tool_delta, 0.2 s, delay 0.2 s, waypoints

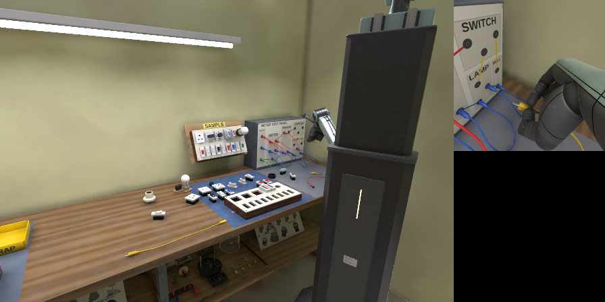R 544 366 1567, -26 91 32, 72 -4 69, 0, tips 23 42 129, 25 67 131, 8 54 76, -13 52 68. Base. Camera 551, 0 26 96, 100 0 0

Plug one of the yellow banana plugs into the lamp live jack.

R545545570496498513500t501508497i501494497m500500501r500500501 B500500500
